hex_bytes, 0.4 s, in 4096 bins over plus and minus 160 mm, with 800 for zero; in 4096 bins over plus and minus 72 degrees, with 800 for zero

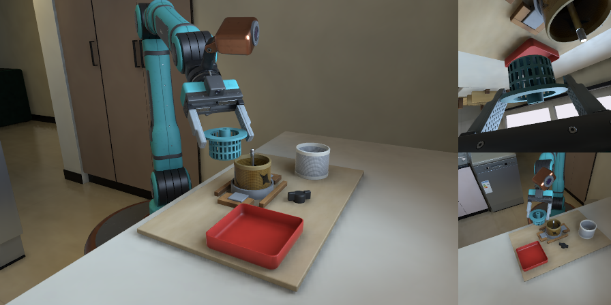R -10 174 598, 29 65 -70, 92 0 38, 82. Camera 321, -1 32 95, 100 2 0

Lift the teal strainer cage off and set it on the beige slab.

90354FA3786F80185E474
